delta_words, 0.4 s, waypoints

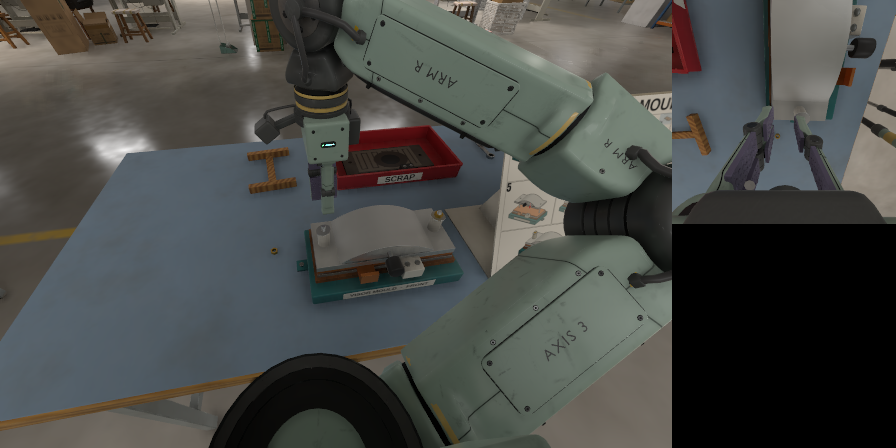R -17 285 318, 0 100 0, 20 0 -98, 26. Base. Head -10 48. Camera 1285, 0 74 67, 100 0 0

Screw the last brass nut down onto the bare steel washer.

R left 96 down 46 near 3 ccw 37 B500500500
